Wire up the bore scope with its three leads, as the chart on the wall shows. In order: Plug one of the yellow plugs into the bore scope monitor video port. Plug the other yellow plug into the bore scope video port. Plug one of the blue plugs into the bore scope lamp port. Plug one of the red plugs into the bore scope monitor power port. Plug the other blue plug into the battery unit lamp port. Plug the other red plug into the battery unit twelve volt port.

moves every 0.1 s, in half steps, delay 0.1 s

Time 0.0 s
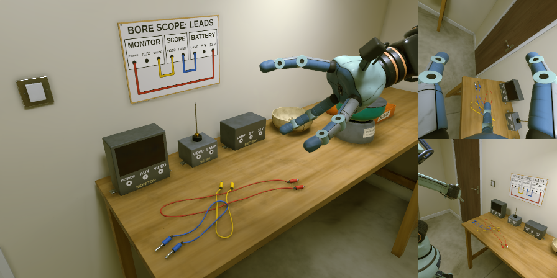C527 R531544362409539487479481596142t500418647i571541647m429541647e601490288

hold
B504499504
B514497515
B527495528
B539494542
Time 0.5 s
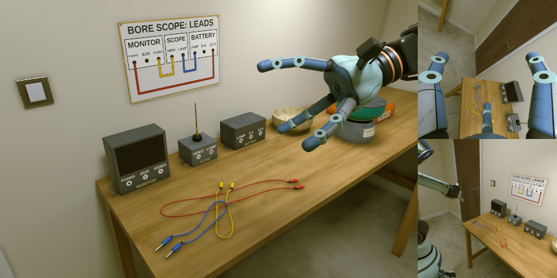C527 R529544363409539485476481595142t500418647i571541647m429541647e601491291

B549493552
B557492560
B560491563
B559491564
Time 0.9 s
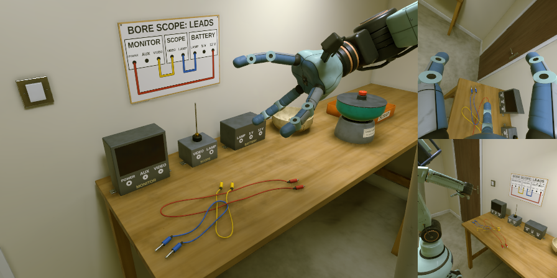C527 R519544376414539468458481589142t500418647i571541647m429541647e603490319

B557492561
B552493555
B543494546
B532495535
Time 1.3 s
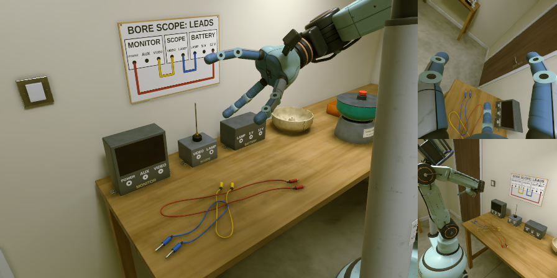C527 R508545385420539455445481582142t500418647i571541647m429541647e601490339

B519496521
hold
hold
hold
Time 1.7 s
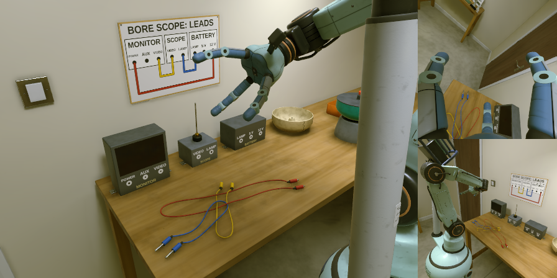C527 R505545387422539451441481578142t500418647i571541647m429541647e598490349

hold
hold
hold
hold
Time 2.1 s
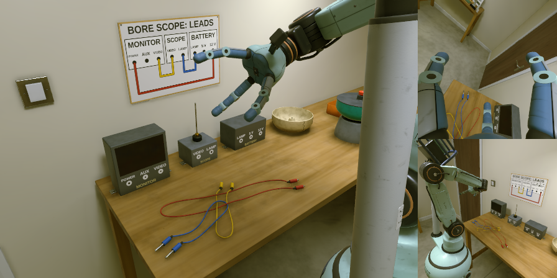C527 R505544387422539451441481579142t500418647i571541647m429541647e599490348

Rt500502500i497498500m503498500
Rt500503500i494497501m506497501
Rt500522506i482489505m518489505
Rt500527507i482489505m518489505
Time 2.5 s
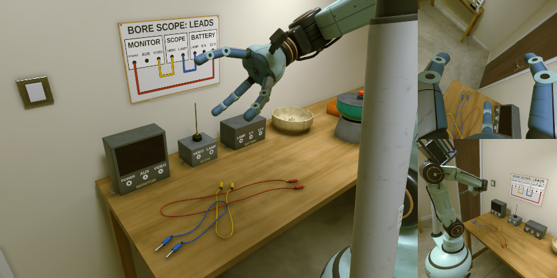C527 R505544386422539451441481579139t500421647i566538647m434538647e599490348

Rt500527505i482489503m518489503
Rt500531500i481490501m519490501
Rt500534495i481490500m519490500
Rt500534492i482490499m518490499
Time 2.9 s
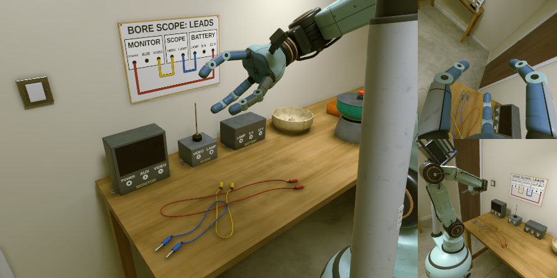C527 R505544386422539451441481579078t500459653i543525652m457525652e599490348

Rt500532487i483490497m518490497
Rt500529483i487492497m517490496
Rt500527480i490494496m513492496
Rt500522479
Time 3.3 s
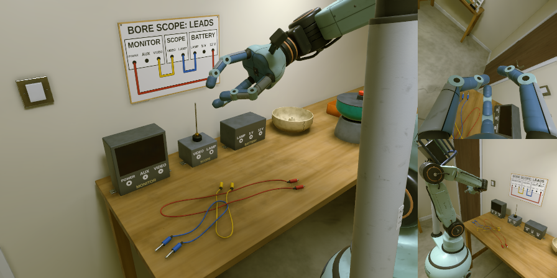C527 R505544386422539451441481579020t500505633i523513649m480512648e599490348

R501502502t500518481
R505518509504502491500t500515483
R510538520507504481500t500511483
R517554531512506476500t500506490
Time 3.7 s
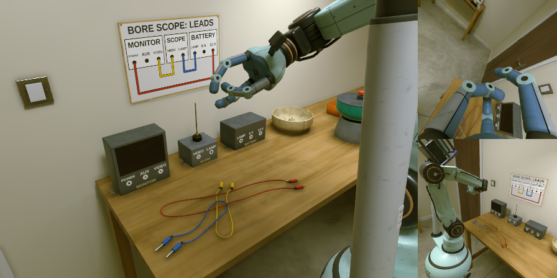C527 R506549389424546453441483579030t500526610i520512647m483510647e598490349

R521564540515508471500t500502494
R527564546516508469500t500499497
R530562550518508468500t500499497
R533560551520508467500t500499496
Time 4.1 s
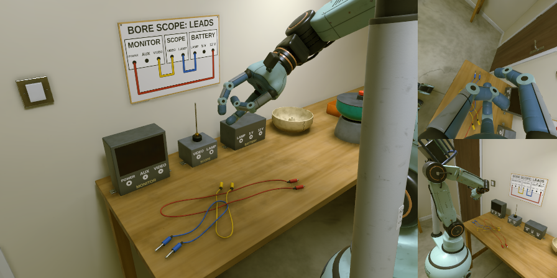C527 R511562397433564462442486580031t500528604i520512647m483510647e596490351

R536556554522508467500t500500496
R539554560522508469500
R540550562525508470500
R542544563525508470500
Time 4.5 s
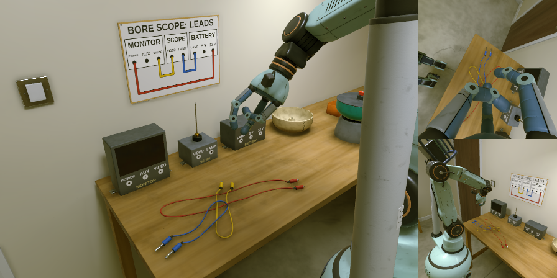C527 R520575410448582476443487581031t500527599i520512647m483510647e593489355

R544538567527508472500t500500501
R545534571528506474500
R545528573530504473500t500500502
R543522573530502475500t500501502
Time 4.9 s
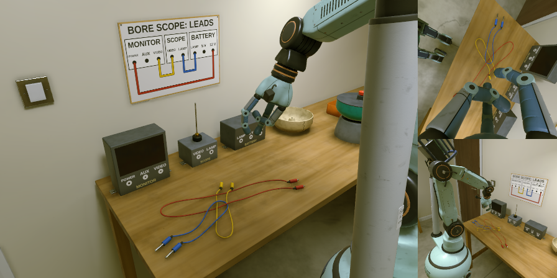C527 R530583425465594496443483581031t500528600i520512647m483510647e591489358

R541516574531502477500t500501502
R536510569528502480500
R528506557524500483500
R515504531516500489500
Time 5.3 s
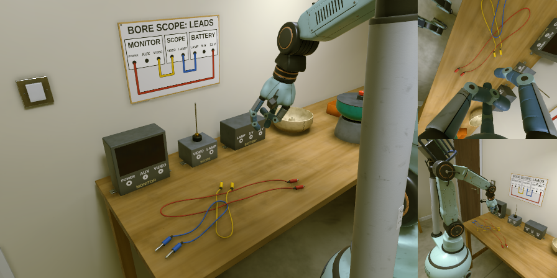C527 R539587441480597515440476577031t500529602i520512647m483510647e589489361

R505500511
hold
hold
R487520504500508500500
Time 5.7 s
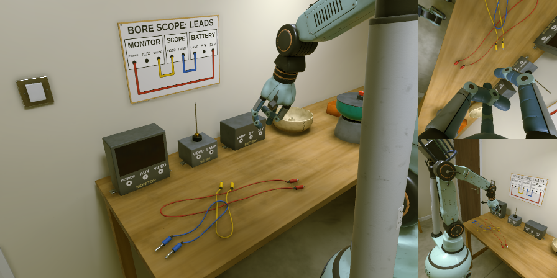C527 R540587444484597520440474575031t500529602i520512647m483510647e588489362

R474540509500516500500
R461558517500524500500
R453572519500530500500
R450578520498534501500
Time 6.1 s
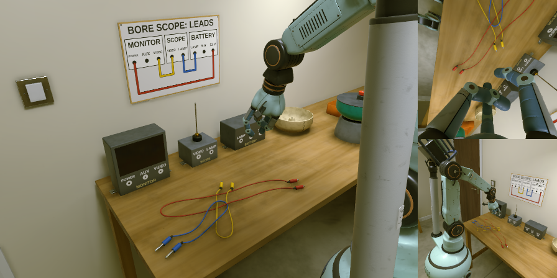C527 R534597447487597522451474583031t500529602i520512647m483510647e585489370

R448578521501534502500
R448580521501534502500
R448580521501534502500
R446580523501534502500
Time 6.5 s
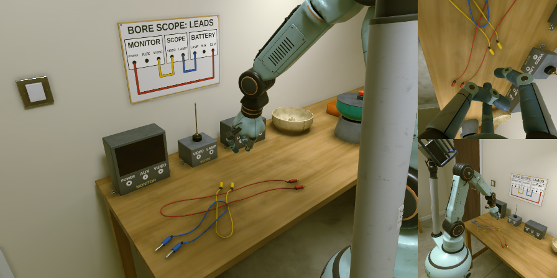C527 R523614451494597524474475593031t500529602i520512647m483510647e572493386

R448580521501534502500
R450578520501534502500
R450576522500532500500
R457564518500526500500
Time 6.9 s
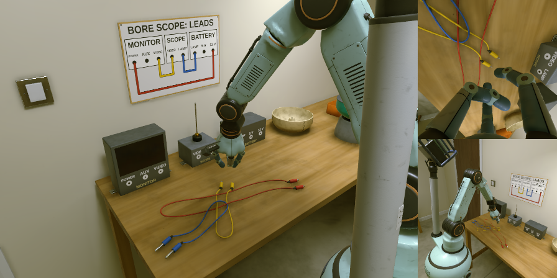C527 R512632456500597525499475597031t500529602i520512647m483510647e555503400

R468550513501520502500
R483526507501512502500
R495508504
hold
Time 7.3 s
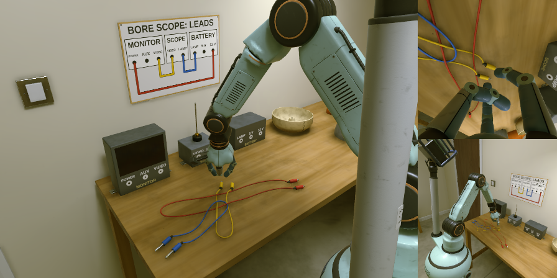C527 R506641458503597525511475596031t500529602i520512647m483510647e546512407

hold
R502532501502496499500
R505562503502494499500
R505564503501494502500
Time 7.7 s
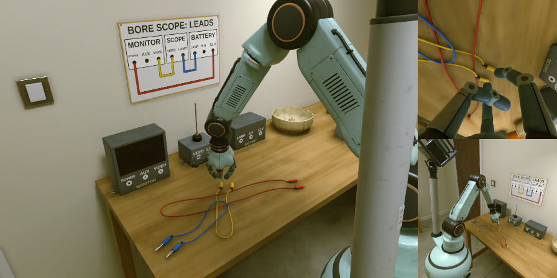C527 R507648459503597526509474596031t500529602i520512647m483510647e543515409

R503550503501494502500
R503536503
R501524502500496500500
R500514500
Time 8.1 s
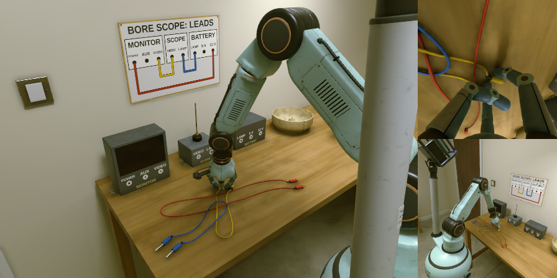C527 R507655459502597526506474596031t500529602i520512647m484509646e540519413

Rm499501502
R498514501500500500500i499498500m499500503
Ri499497500m500499503
Ri498496500
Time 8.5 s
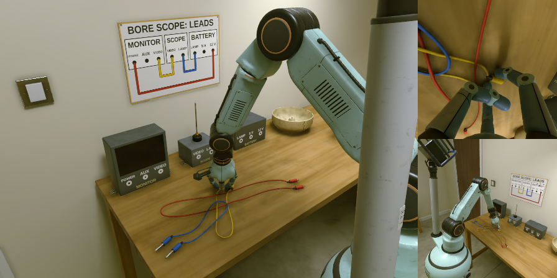C527 R507655459502596527505473596031t500529602i520512647m484510646e540520413

R499512502i498495500m500498503
R496506501496502501500m499498503
R491500498
R491500498497502503500i501503500m498500499
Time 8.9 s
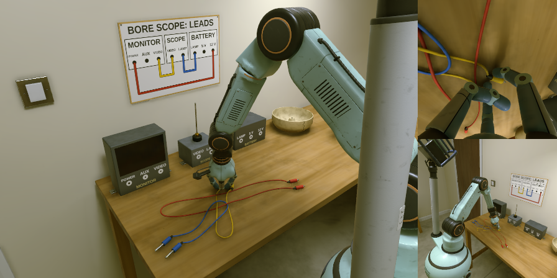C527 R507654459502597526506474596029t500529602i519508647m484509648e540519412

Rm498501498
Rm497503498
Rm498502498
Ri491495500m508496499
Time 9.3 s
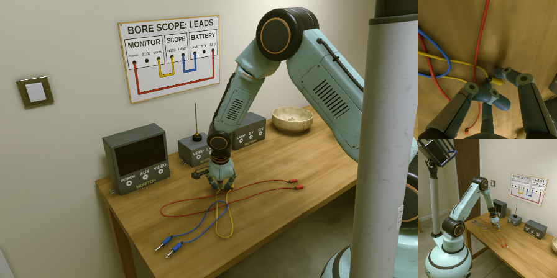C527 R506654459501597525507475597033t500529602i519511647m481511647e540520412

Ri488493496m513492495
Ri487493496m512493496
Ri486492493m513493494
Ri487493493m512494494
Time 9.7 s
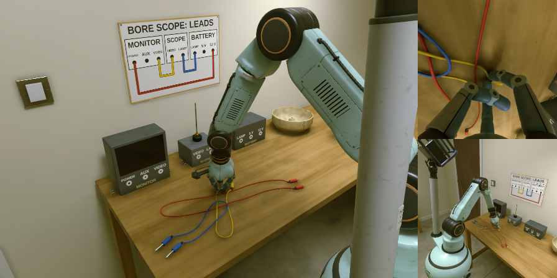C527 R506654459501597525507475597015t500529602i508504644m491504643e540519412

Ri487493492m512494494
Ri485495492m513496494
Ri485498492
Ri486499493
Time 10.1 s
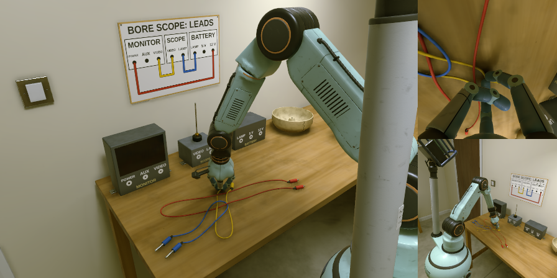C527 R506654459501597525507475597013t500529602i507500643m492501643e540519412

Rm513499494
Rt500499498
hold
hold
R500474500500498500500
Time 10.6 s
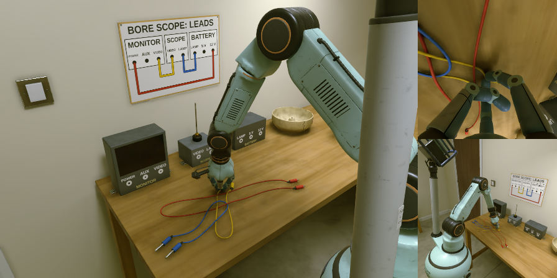C527 R506654459501597525507475597012t500528601i507500643m492501643e540519412

R493450498500496500500
R468450488499486504500
R438464480500474508500
R423480478501468510500
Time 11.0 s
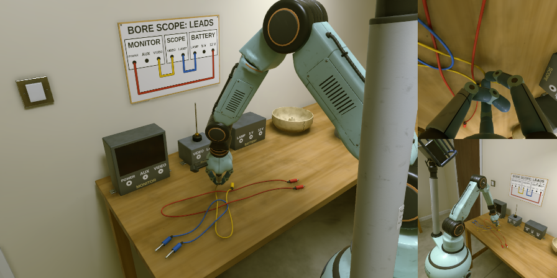C527 R503646458499597525502475597012t500528600i507500643m492501644e543515409

R419494477499466513500
R418498475499464513500
R419498477501464512500
R417498479499464513500
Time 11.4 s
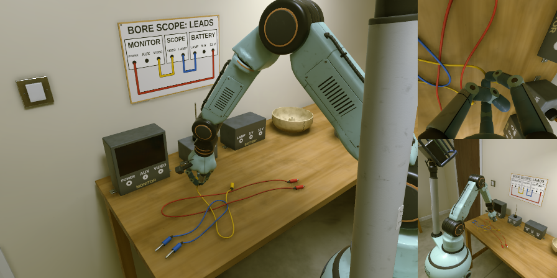C527 R485644453485596523480474595012t500527600i507500643m492501644e540515406

R415502484499466513500
R411508508501470512500
R415512532500478508500
R435514543499488504500
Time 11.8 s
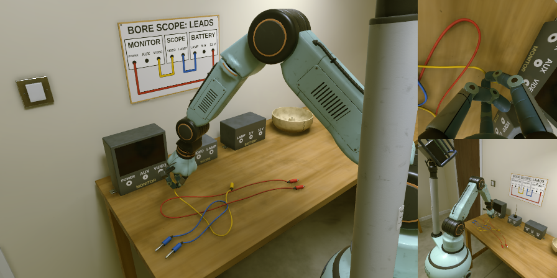C527 R466644450471594517459472587012t500528600i507500643m492501644e534521407

R458514543
R481508528
R496502509501500502500
R500500500
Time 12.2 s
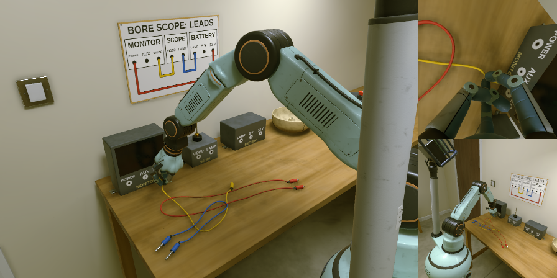C527 R456647458469594515455472585012t500528600i506500643m492501644e529530412

R500500500501500502500
hold
hold
R504500501498494499500
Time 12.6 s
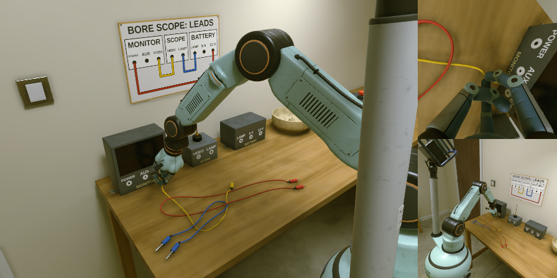C527 R456647458468593515455471584012t500528600i507500643m492501644e529530412

R507498502495488497500
R507496504495488495500
R507496504495488495500
hold
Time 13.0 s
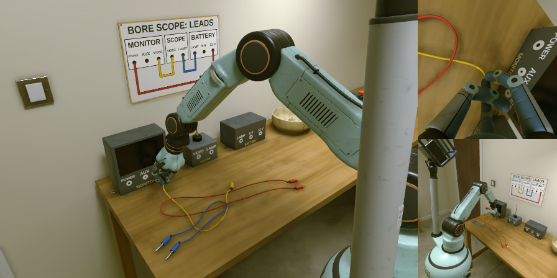C527 R457647459469594511449474582012t500528600i507500643m492501644e529530413

hold
hold
hold
hold
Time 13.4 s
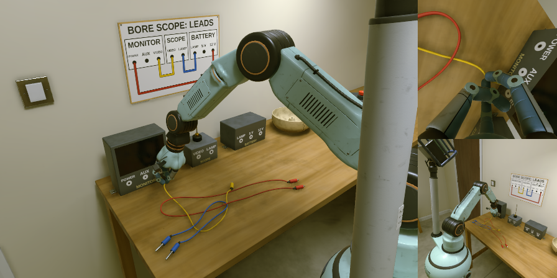C527 R457646459470595508446476581012t500527600i507500643m492501644e530530414

hold
R504494507502504501500
R508490514505508503500
R509488518505510503500
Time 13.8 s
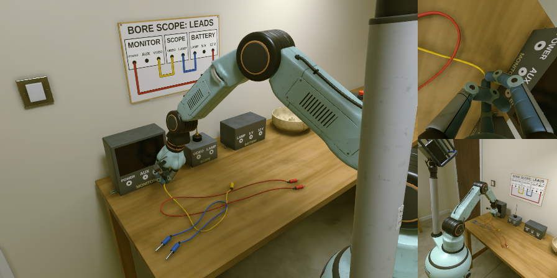C527 R458646460469595509447475581012t500528600i507500643m492501644e530530413

R507490519505512503500
R502496522503510503500
R499504525502506501500
R498508521
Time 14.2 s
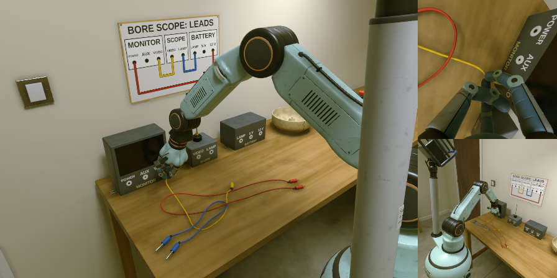C527 R459644465468594515455471584012t500527600i507500643m492501644e531529414

R497508513
R496506509
R496506509
R494502510
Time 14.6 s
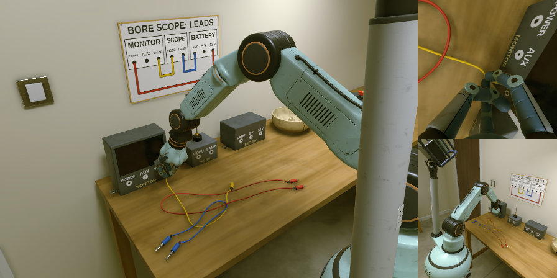C527 R458646468469594516455471584012t500528600i507500643m492501644e530532416

R491498513
hold
hold
R495498505t500501502
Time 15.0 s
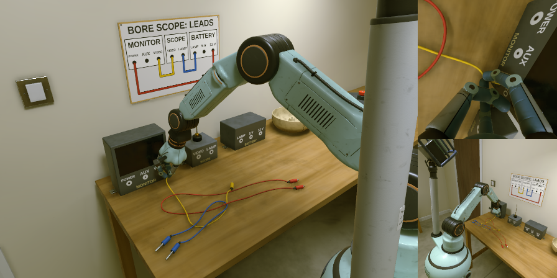C527 R458646469469594515455471585013t500528600i506495642m492497643e530533416

hold
hold
Rt500500498
hold
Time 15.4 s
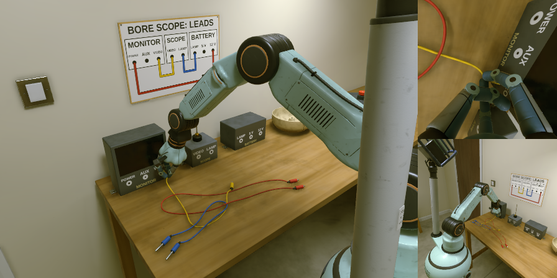C527 R458646469469594515455471585014t500528602i506495642m492497643e530533416

hold
R498498501
R503498495
R506498490
R507500488
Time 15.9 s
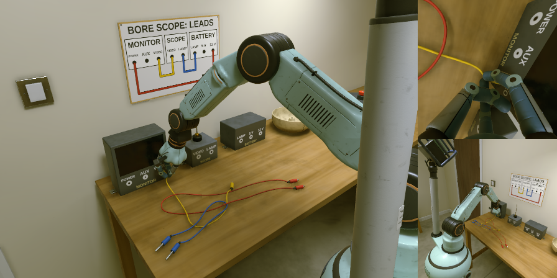C527 R458646468468594516455471584012t500528600i506497643m493499643e530531416

R506496492
R505490496
R502494501
R500502506
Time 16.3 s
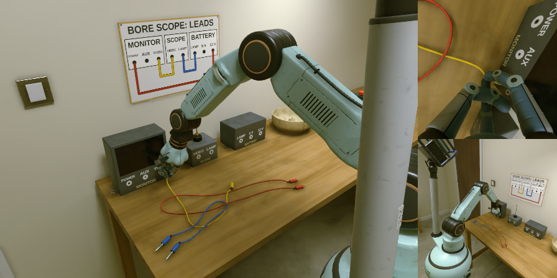C527 R459645467468594516455471584012t500528600i507499643m493500644e531530415

R496506509
R496506509
R494504510
R491498511
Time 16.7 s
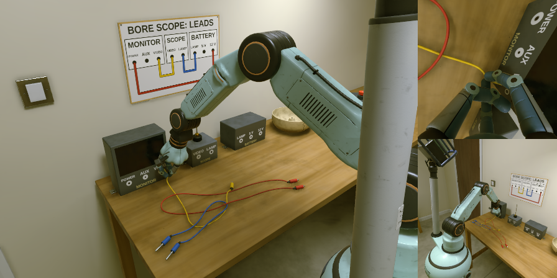C527 R459646468469594516455471585012t500528600i507499643m493501643e531531416

hold
R494498508
hold
hold
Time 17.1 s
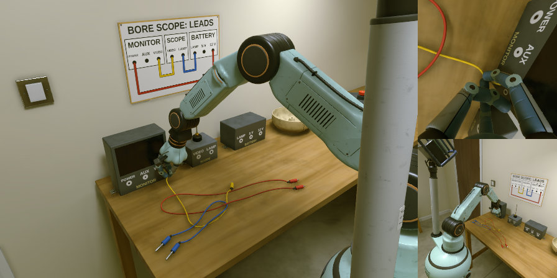C527 R458646469469594515455471585013t500528600i506495642m493497643e530532416

R502496499
R507496494
R507498490
R505500488
